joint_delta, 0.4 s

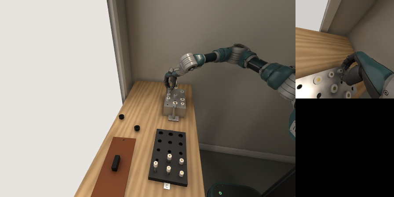R joints 104 67 -102 102 -122 85 -97, 566 -382 973, -1 -1 -100, 68 -73 0, 18, tips 14 30 124, 23 65 125, 6 62 126, -10 42 56, -22 41 51. Torso joints 640. Base. Camera 584 391 1439, 13 -80 -59, -99 -15 -1

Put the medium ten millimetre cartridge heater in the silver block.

R525440537542537570527513t501494500i500505500m500508500r500499506l500498508 B500500500
